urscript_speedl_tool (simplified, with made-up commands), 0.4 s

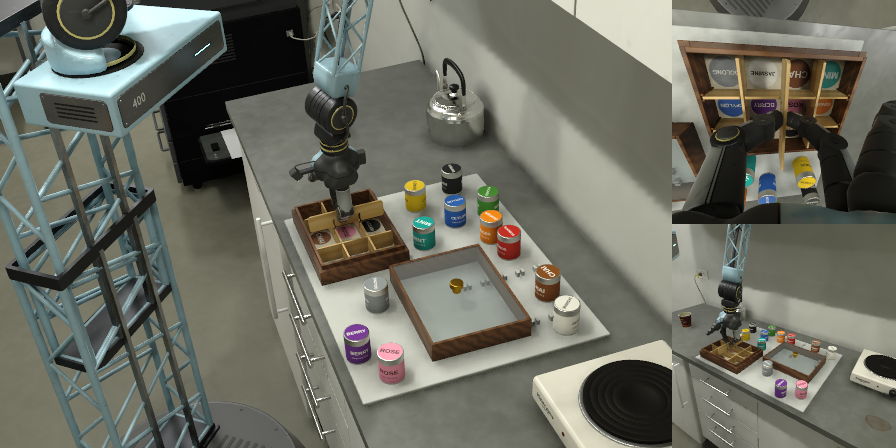R -100 1103 1635, -3 99 13, -27 -13 95, 0, tips 0 -11 175, 30 123 158, 0 9 178, -30 126 156. Base. Camera 1204, -6 57 82, 100 10 0

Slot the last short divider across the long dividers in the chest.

speedl(in_tool([0.000, -0.006, 0.042, 0.00, 0.00, 0.00]), a=5)
rq_move(254)
set_thumb([0.000, 0.000, 0.000])
set_index([0.000, 0.000, 0.000])
set_middle([0.000, 0.000, 0.000])
set_ring([0.000, 0.000, 0.000])
set_base([0.000, 0.000, 0.000])
